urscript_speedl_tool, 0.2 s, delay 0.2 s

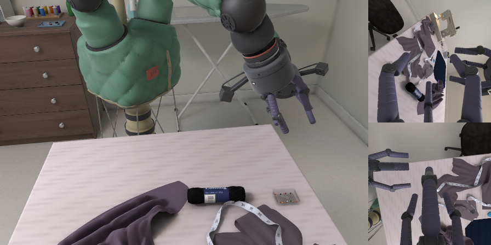R 209 330 512, 47 88 2, 48 -24 -85, 68. L 254 368 570, 4 28 -96, 2 -96 -28, 86. Camera 591, -2 56 83, 100 3 0

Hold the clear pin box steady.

speedl(in_tool([-0.027, -0.018, 0.060, 0.00, 0.00, 0.00]), a=5) # right
rq_move(85) # right
speedl(in_tool([-0.001, -0.062, 0.021, 0.00, 0.00, 0.00]), a=5) # left
rq_move(40) # left
